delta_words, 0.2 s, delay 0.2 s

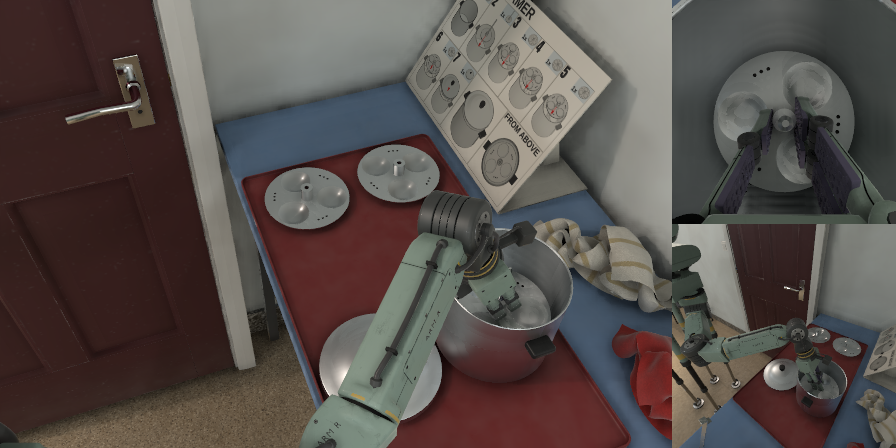R 239 815 566, 40 90 18, 42 0 -91, 21. Camera 914, 0 75 66, 100 0 0

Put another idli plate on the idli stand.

R down 10 tipaway 0 open 16
